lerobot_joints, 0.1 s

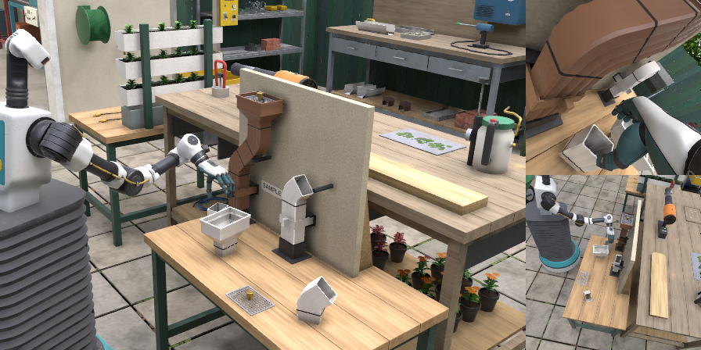R joints 54 -2 51 -51 -94 71, 621 -347 164, -13 -23 -96, 22 -95 20, 76, tips 15 1 125, 21 92 126, 4 92 125, -12 93 121, -28 93 108. Torso joints 226. Base. Camera -1027 -1586 1059, 78 50 -37, 55 -84 2
{"j1.pos": 54.3, "j2.pos": -1.9, "j3.pos": 51.2, "j4.pos": -51.1, "j5.pos": -93.8, "j6.pos": 70.6, "grip.pos": 79, "thumb_x.pos": 15.1, "thumb_y.pos": 1.1, "thumb_z.pos": 124.5, "index_x.pos": 20.5, "index_y.pos": 92.4, "index_z.pos": 125.9, "middle_x.pos": 3.5, "middle_y.pos": 92.2, "middle_z.pos": 125.5, "ring_x.pos": -12.3, "ring_y.pos": 92.5, "ring_z.pos": 121.3, "little_x.pos": -27.6, "little_y.pos": 93.0, "little_z.pos": 107.9, "t1.pos": 226.3, "forward.pos": 0.0, "left.pos": 0.0, "turn_left.pos": 0.0}

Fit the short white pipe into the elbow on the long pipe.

{"j1.pos": 55.2, "j2.pos": -2.5, "j3.pos": 48.3, "j4.pos": -51.8, "j5.pos": -94.2, "j6.pos": 73.8, "grip.pos": 80, "thumb_x.pos": 15.1, "thumb_y.pos": 1.0, "thumb_z.pos": 124.5, "index_x.pos": 20.5, "index_y.pos": 92.6, "index_z.pos": 125.8, "middle_x.pos": 3.5, "middle_y.pos": 92.4, "middle_z.pos": 125.5, "ring_x.pos": -12.2, "ring_y.pos": 92.7, "ring_z.pos": 121.3, "little_x.pos": -27.8, "little_y.pos": 94.5, "little_z.pos": 107.7, "t1.pos": 226.3, "forward.pos": -0.1, "left.pos": -0.1, "turn_left.pos": 0.0}
